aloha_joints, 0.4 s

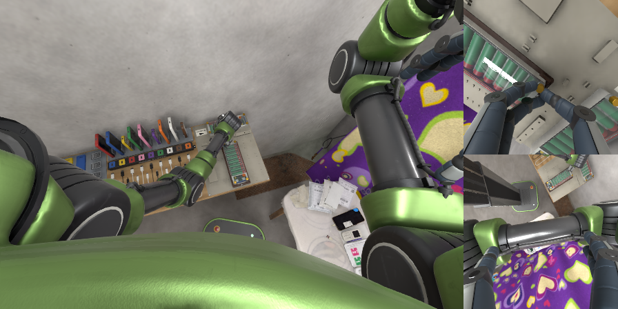R joints -3 76 130 -2 114 2, 272 -207 1622, 0 0 -100, 100 0 0, 126, tips 0 -75 146, 12 74 147, -12 74 147. L joints -16 17 64 -33 -74 -99, 559 129 898, -8 -10 -99, 53 84 -13, 0, tips 0 8 144, 12 -13 146, -12 1 143. Torso joints 832. Base. Head 10 66. Camera 95 10 1814, 40 7 -91, 17 -99 0
[-0.275, 0.289, 1.114, -0.576, -1.286, -1.731, 0.00, 0.000, 0.008, 0.144, 0.012, -0.013, 0.146, -0.012, 0.001, 0.143, -0.056, 1.333, 2.263, -0.039, 1.991, 0.027, 1.00, 0.000, -0.075, 0.146, 0.012, 0.074, 0.147, -0.012, 0.074, 0.147, 0.832, 0.000, 0.000, 0.000, 0.170, 1.149]

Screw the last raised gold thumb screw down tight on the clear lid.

[-0.262, 0.224, 1.201, -0.469, -1.057, -2.198, 0.00, 0.000, -0.012, 0.133, 0.012, 0.008, 0.137, -0.012, 0.008, 0.138, -0.059, 1.334, 2.264, -0.041, 1.990, 0.029, 1.00, 0.000, -0.075, 0.146, 0.012, 0.074, 0.147, -0.012, 0.074, 0.147, 0.832, 0.000, 0.000, 0.000, 0.168, 1.147]
